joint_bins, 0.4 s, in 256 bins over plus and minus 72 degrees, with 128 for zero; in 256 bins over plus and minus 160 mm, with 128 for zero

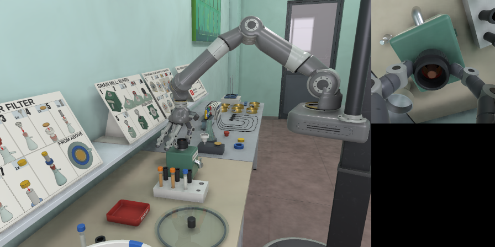R joints -3 50 34 90 162 -59 165, 607 270 960, 0 0 -100, 18 98 0, 54, tips 0 -42 176, 30 125 157, 0 36 178, -30 124 157. Torso joints 854. Camera -74 1260 1397, 53 -80 -28, -84 -55 -2

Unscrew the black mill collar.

140 136 148 128 111 118 65 59 128 142 125 128 119 135 128 107 121 128 119 135 128
